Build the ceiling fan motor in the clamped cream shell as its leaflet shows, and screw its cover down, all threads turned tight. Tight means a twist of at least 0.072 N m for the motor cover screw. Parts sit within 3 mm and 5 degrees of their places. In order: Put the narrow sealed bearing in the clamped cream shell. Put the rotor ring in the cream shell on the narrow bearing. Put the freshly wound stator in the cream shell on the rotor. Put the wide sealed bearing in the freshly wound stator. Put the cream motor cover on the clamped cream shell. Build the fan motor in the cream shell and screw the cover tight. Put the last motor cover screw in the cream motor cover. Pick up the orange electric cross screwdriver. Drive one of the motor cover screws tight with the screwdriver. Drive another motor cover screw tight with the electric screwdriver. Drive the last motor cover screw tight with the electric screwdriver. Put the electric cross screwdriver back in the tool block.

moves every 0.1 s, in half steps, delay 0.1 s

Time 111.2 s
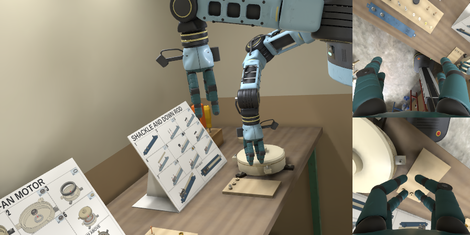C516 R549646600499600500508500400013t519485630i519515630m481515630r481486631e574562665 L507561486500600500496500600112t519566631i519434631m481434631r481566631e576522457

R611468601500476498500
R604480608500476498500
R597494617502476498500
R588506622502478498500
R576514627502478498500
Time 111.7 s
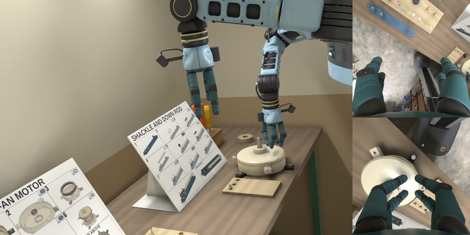C516 R570641621499600499523499403013t519485630i519515630m481515630r481486631e597553682 L507561487500600500496500600112t519566631i519434631m481434631r481566631e576522457

R566518627502478498500
R553522620502480500500
R540528598502486500500e577466504
R527536569502490500500e540486499
R515544540
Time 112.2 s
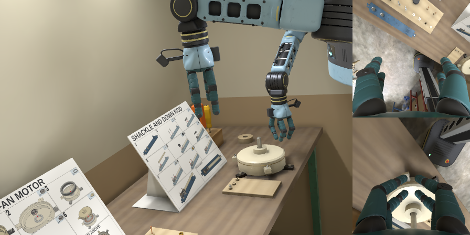C516 R582646644500600499536499407013t519485630i519515630m481515630r481486631e621543688 L508561487500600500496500600112t519566631i519434631m481434631r481566631e576522457

R506546519
R503536508
hold
hold
hold
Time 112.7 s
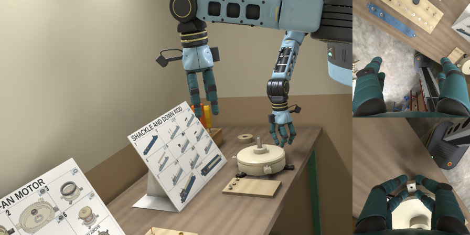C516 R583653648500600500538500407013t519485630i519515630m481515630r481486631e620544688 L507561487500600500497500600112t519566631i519434631m481434631r481566631e576522457

hold
hold
hold
hold
R502500498
R502500498
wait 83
R499484492
R496470482t500499500
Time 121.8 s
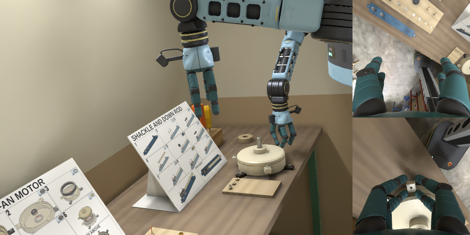C516 R583653647500600500538500407013t519485630i519515630m481515630r481486631e620544688 L507561487500600500496500600112t519566631i519434631m481434631r481566631e576522457

R489458461500502500500i500502500m500501500r500498500
R482458434500504500500t500498501i500502501m500502501
R466456406500506500500i500502501
R453456383500508500500
R440460373500508500500r500499500
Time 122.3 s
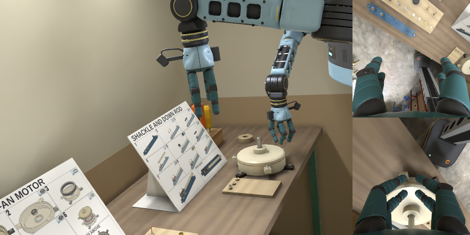C516 R580646639500600500536500407017t519483631i519516631m481516631r481484631e617546688 L508561487500600500496500600112t519566631i519434631m481434631r481566631e576522457

R429468368498508500500e359546453
R416484374498510500500e351542436
R406498379498510500500
R395510386500510502500
R386516393500510502500
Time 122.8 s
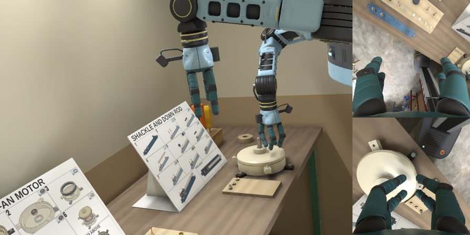C516 R565641614501600500530500405018t519483631i519517631m481517631r481483631e590555679 L507561487500600500497500600112t519566631i519434631m481434631r481566631e576522457

R377520405498510502500
R372522415498510502500
R374520429498508502500
R384522444498508502500
R408526461
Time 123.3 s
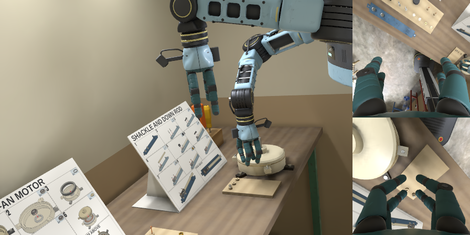C516 R540645596501600501523500403018t519483631i519517631m481517631r481483631e569561660 L507561486500600500497500600112t519566631i519434631m481434631r481566631e576522457

R434536476
R462550489498502502500
R482562498e496526468
R494562503e499524476
R501552506
